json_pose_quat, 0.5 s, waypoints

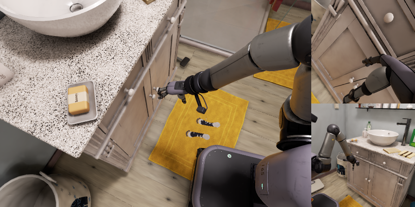R 429 -225 234, 7 -2 -100, 100 0 7, 81, tips 12 -11 103, 20 88 105, 5 90 105, -8 33 56. Camera 400 91 881, 12 -39 -91, -97 -25 -2
{"arm": {"position": [0.429, -0.225, 0.234], "rotation": [0.034, 0.706, 0.707, 0.017], "gripper": 0.081, "thumb": [0.012, -0.011, 0.103], "index": [0.020, 0.088, 0.105], "middle": [0.005, 0.090, 0.105], "ring": [-0.008, 0.033, 0.056]}}

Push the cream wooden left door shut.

{"done": true}
